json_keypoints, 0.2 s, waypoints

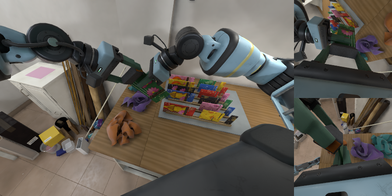R 509 -118 233, 27 61 -74, 91 -41 0, 4. L 512 -81 285, 13 -78 -61, 27 62 -74, 74. Base. Camera 190 -28 507, 64 -23 -73, -34 -94 0
{"right": {"points": [476.3, -192.0, 322.2, 498.4, -113.5, 233.4, 520.0, -123.1, 233.4]}, "left": {"points": [496.0, 12.2, 358.3, 524.6, -52.3, 250.5, 499.2, -110.6, 319.5]}, "base": [0.0, 0.0, 0.000]}

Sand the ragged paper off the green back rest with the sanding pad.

{"right": {"points": [476.3, -189.9, 321.1, 499.4, -112.0, 232.2, 517.9, -120.2, 232.2]}, "left": {"points": [494.4, 6.0, 363.4, 521.9, -62.5, 259.9, 499.0, -114.1, 322.1]}}
